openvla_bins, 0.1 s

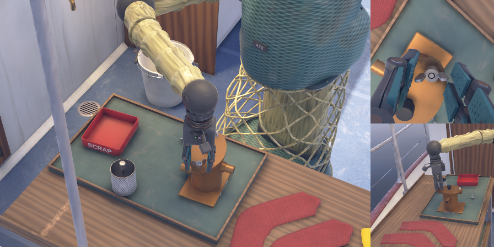R 36 99 1652, 0 71 71, -99 -8 8, 45. Camera 2259, 1 -70 -71

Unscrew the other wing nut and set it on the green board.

128 128 128 128 156 157 102
